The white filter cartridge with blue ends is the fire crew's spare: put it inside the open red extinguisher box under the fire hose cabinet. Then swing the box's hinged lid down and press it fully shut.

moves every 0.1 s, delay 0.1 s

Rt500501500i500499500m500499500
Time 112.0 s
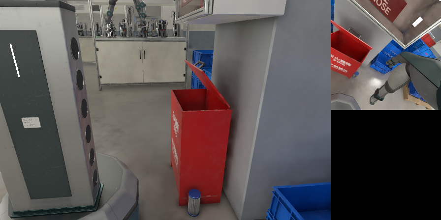C521 R466490432500600500599500487096t515488623i521606624m504606625e479359427

R502503500t500505501i500495501m500495500
R506507500500500499500t500504501i500494501
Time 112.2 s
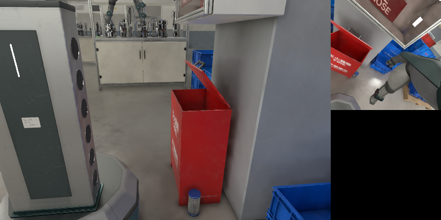C521 R467490432500600500599500487096t515490623i521604625m504605625e479359427

R511513500500500498500t500508501i500493501m500495500
R517518499500500498500m500495500
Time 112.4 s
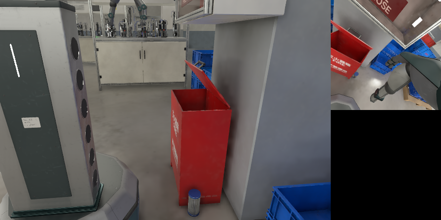C521 R469493432502600501599498487092t515493624i521599625m504601625e479362427

R523523499500500497500m500495500
R528528499501500496500t500504501i500497500m500498500
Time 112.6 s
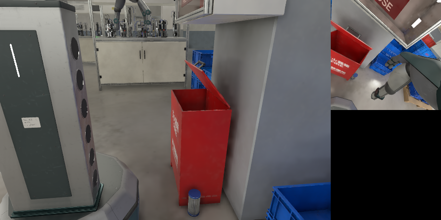C521 R474498432504600501599497487085t515497625i521597626m504598625e480366427

R532531500501501496500t500512501i500492501m500496500
R536532499501501496500t500499500i500500499m500499500
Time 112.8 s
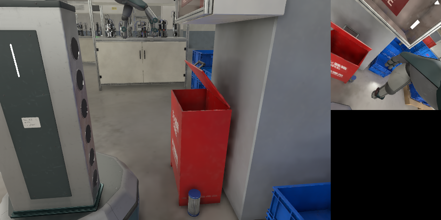C521 R481504432506600501599494486080t515500625i521594626m504597625e481372428

R538532499501500495500t500497499i500502499
R539531500500500495500
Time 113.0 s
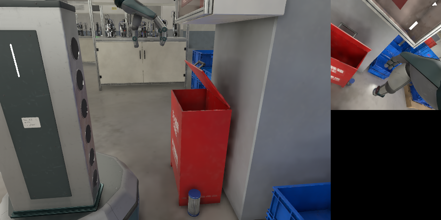C521 R489511432510600502599491486079t515500625i521594625m504596625e482378428

R540530500501500496500i500502500
R541529500501500496500
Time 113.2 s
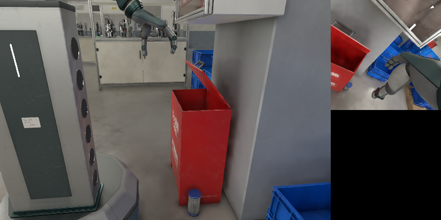C521 R498518432512599502598488486083t515498624i521596625m504596625e482383429

R542528500501500496500
R542526501501500496500
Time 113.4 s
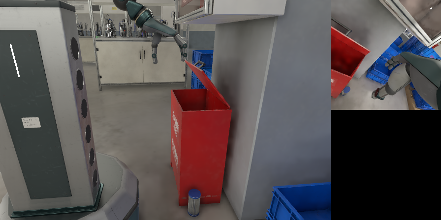C521 R507524432515599503598485485083t515498624i521596625m504596625e482389430

R541524501501500496500
R540522500501500497500
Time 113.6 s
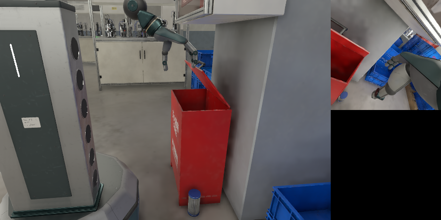C521 R516530432518598503597483485083t515498624i521596625m504596625e482395430

R536519500501500497500
R531515501
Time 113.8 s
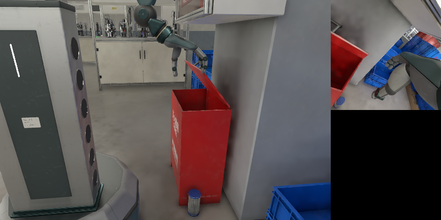C521 R524534432519598504597481485083t515498624i521596625m504596625e481400431

R523511501501500498500
R516507500
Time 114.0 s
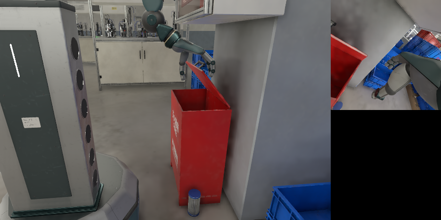C521 R530537432520598505597480485083t515497624i521596625m504596625e480404431

R510504500
hold
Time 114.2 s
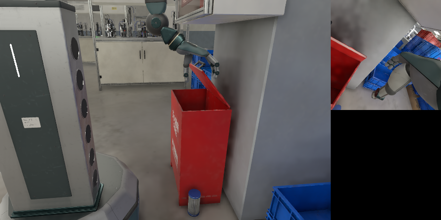C521 R532538432521598505597480485083t515498624i521596625m504596625e480405431

hold
hold
R500500500
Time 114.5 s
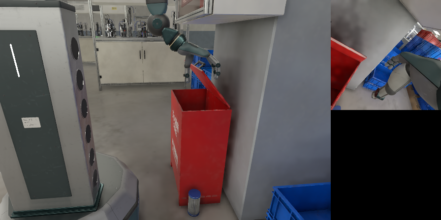C521 R532538432521598505597480485083t515498624i521596625m504596625e480405431

R500503500e500503500
R500507500e500507500
R500510500e500510500
